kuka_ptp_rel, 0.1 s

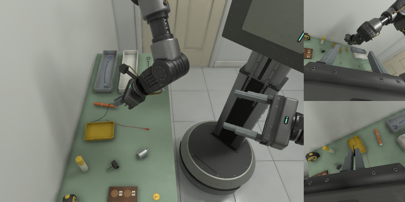R joints 105 6 -140 98 -77 -17 59, 595 -296 231, 40 -57 -71, -84 -55 -3, 7. L joints 39 33 -19 124 -60 -1 -85, 493 69 421, 26 -95 -15, -88 -30 36, 79. Torso joints 851. Camera 852 139 815, -46 -45 -76, -70 71 0

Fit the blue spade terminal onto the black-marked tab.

R: PTP_REL {A1 0.70, A2 0.67, A3 -0.24, A4 3.46, A5 1.23, A6 -4.41, A7 -1.27}
R: GRIP(0.0)
L: PTP_REL {A1 1.31, A2 -1.26, A3 -1.89, A4 -3.21, A5 -0.77, A6 1.75, A7 -3.78}
L: GRIP(38.9)
